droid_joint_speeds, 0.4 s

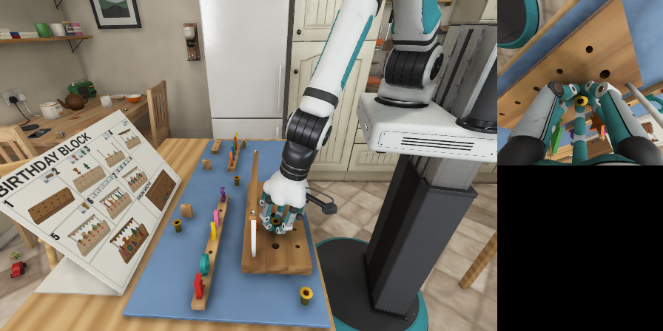R joints -56 35 115 -22 22 63, 370 406 59, 20 5 -98, 95 22 21, 11, tips 0 -14 147, 13 -4 147, 8 10 147, -8 11 147, -13 -4 147. Torso joints 766. Base. Camera 311 825 473, 25 -83 -51, -96 -27 -2

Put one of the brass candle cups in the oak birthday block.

[0.00, 0.01, 0.00, -0.01, -0.01, 0.01, 1.00, 0.000, -0.003, 0.000, 0.009, -0.005, 0.004, 0.005, 0.007, 0.004, -0.003, 0.005, 0.002, -0.006, -0.004, 0.004, 0.000, 0.000, 0.000, 0.000]
